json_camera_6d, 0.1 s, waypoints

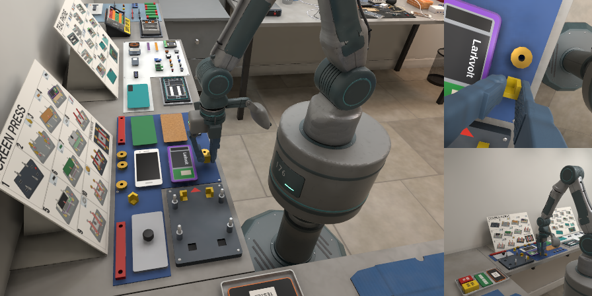R -33 25 944, -6 77 64, 97 -10 21, 17. Base. Camera 657, 6 -77 -64
{"arm": {"position": [-0.033, 0.025, 0.944], "rotation": [-0.222, -0.634, 0.741, 0.973, -0.098, 0.208], "gripper": 0.017}, "base": [0.000, 0.000, 0.000]}

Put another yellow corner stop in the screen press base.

{"arm": {"position": [-0.032, -0.005, 0.914], "rotation": [-0.214, -0.635, 0.742, 0.975, -0.091, 0.203], "gripper": 0.012}, "base": [0.000, 0.000, 0.000]}
